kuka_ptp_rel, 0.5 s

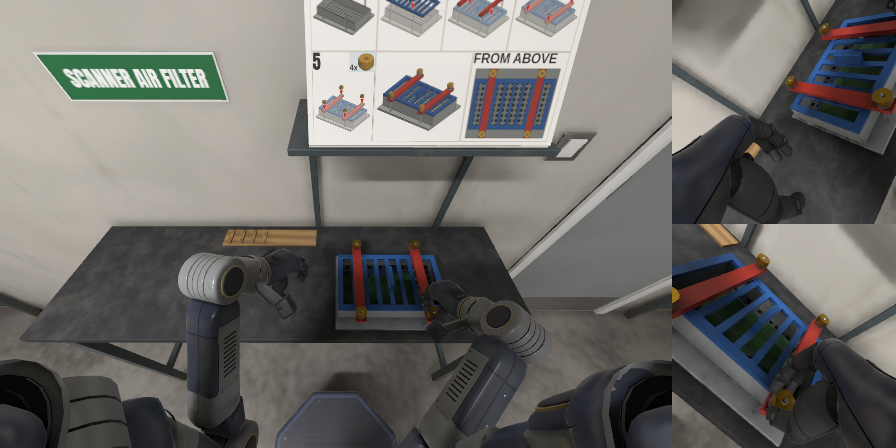R joints 75 -25 -40 132 12 -88 -47, 335 -236 101, 0 1 -100, 99 16 0, 16, tips 16 29 124, 24 56 124, 5 65 125, -10 43 56, -22 42 50. L joints -48 7 40 132 9 -102 -18, 366 105 172, 0 0 -100, -86 51 0, 42, tips 16 -18 124, 24 -75 125, 6 -76 125, -10 -40 66, -21 -39 59. Torso joints 687. Base. Head 0 49. Camera 110 1 685, 66 0 -75, 0 -100 0

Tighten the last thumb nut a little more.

R: PTP_REL {A1 1.57, A2 2.93, A3 -3.69, A4 2.50, A5 -0.43, A6 -4.35, A7 4.01}
R: GRIP(43.9)
R: SET_thumb({thumb_x -0.6, thumb_y -15.3, thumb_z 0.8})
R: SET_index({index_x 0.6, index_y 20.1, index_z 1.5})
R: SET_middle({middle_x 0.5, middle_y 14.0, middle_z 0.6})
R: SET_ring({ring_x 0.2, ring_y -1.9, ring_z 4.1})
R: SET_little({little_x 0.0, little_y -2.1, little_z 3.8})
L: PTP_REL {A1 0.07, A2 0.06, A3 0.05, A4 0.10, A5 0.05, A6 -0.14, A7 -0.07}
